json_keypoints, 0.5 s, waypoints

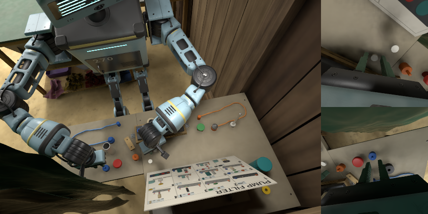R 573 -134 87, 1 0 -100, 2 -100 0, 21. L 534 117 18, 1 1 -100, 32 -95 -1, 36. Base. Camera 786 148 889, -48 4 -87, 18 98 -6
{"right": {"points": [572.4, -133.6, 206.5, 572.8, -113.1, 86.5, 573.5, -154.5, 86.6]}, "left": {"points": [533.2, 115.4, 137.6, 543.3, 90.2, 17.4, 525.4, 143.1, 17.8]}, "base": [0.0, 0.0, 0.000]}

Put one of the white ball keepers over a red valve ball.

{"right": {"points": [572.2, -133.7, 206.9, 572.6, -113.2, 86.9, 573.3, -154.7, 86.9]}, "left": {"points": [532.9, 115.3, 137.8, 539.0, 101.9, 17.7, 529.2, 131.1, 17.9]}, "base": [-0.2, -0.1, 0.000]}
